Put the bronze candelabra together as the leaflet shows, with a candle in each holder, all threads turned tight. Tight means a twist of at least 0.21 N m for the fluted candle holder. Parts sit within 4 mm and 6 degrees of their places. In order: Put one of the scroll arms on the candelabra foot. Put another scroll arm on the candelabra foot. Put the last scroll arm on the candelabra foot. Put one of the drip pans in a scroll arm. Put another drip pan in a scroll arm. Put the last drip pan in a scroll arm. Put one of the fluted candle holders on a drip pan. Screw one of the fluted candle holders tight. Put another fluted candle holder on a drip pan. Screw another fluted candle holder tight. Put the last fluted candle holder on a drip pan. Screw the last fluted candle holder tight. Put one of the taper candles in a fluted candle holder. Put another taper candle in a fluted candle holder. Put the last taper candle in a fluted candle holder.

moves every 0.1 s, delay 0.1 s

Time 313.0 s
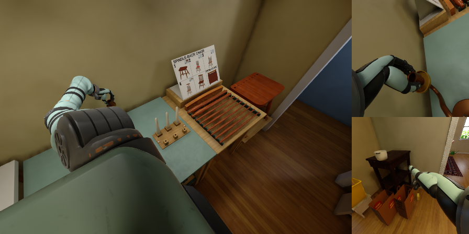C550 R662611130556567549566500425000t554581567i519568588m504570594e549596124 L397645402499600497449497414024t514479604i521443605m505443605e414584322 E554550

L503498501500510499500
hold
hold
Lt499493499i499503499m500503499
Lt500498500i500501500m500501500
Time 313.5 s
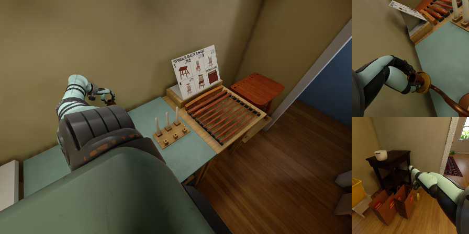C550 R662611130556567549566500425000t554581567i519568588m504570594e549596124 L397645402500600497441498419024t513480605i520443605m505443605e416582326 E554550

Lt500501500i500499500m500499500
Lt500501500i500498500m500498500
L501498500t500501500i500498500m500498500
Lt500502500i500497500m500497500
Lt500503500i500497500m500497500
Li500497500m500497500
Lt500501500
Lt499500500
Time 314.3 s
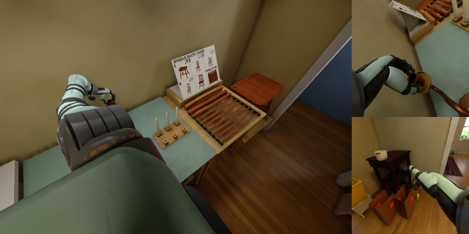C550 R662611130556567549566500425000t554581567i519568588m504570594e549596124 L397645402500600497441498419033t513484605i521438605m505438605e416582325 E554550

L501499500500497500500m500499500
L500499500500480501500
L499498500500463502500
L500498498501455502500
L503498498501453501500e485497476
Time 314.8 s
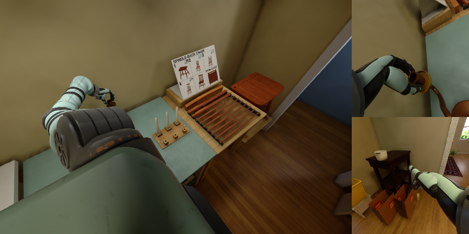C550 R662611130556567549566500425000t554581567i519568588m504570594e549596124 L396645402498600496485496401034t513484605i521438605m505437605e407583313 E554550

L504499499502451500500e499511486
L502499501502448501500e509518497
L501499502501447502500
L500499502501447502500
L500499501500446503500
